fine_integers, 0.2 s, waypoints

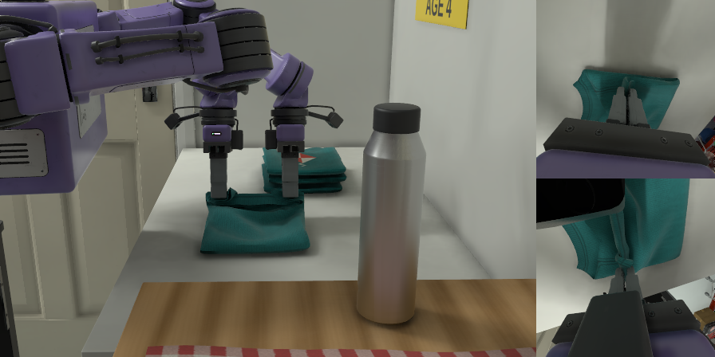R 329 124 67, -3 -22 -97, -10 -97 22, 8. L 462 111 67, -2 -22 -97, -10 -97 22, 8. Base. Camera 299 -948 425, 11 95 -30, 99 -12 0
32889,12438,6744,29132,-1529,-209,782,46167,11112,6731,29121,-1487,-153,796,0,0,0

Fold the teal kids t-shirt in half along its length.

33310,16231,3581,29443,-1551,-156,805,46582,14963,3579,29433,-1497,-66,802,10,0,-7
